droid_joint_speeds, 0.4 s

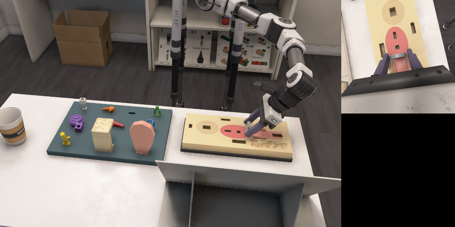R joints -56 84 83 60 66 91 85, 831 167 65, -1 -55 -84, -100 1 0, 48. Torso joints 518. Base. Camera 1654 15 813, -75 -10 -65, -13 99 0

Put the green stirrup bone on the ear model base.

[-0.04, 0.12, -0.08, 0.11, -0.07, 0.03, -0.21, 0.56, 0.000, 0.000, 0.000, 0.000]
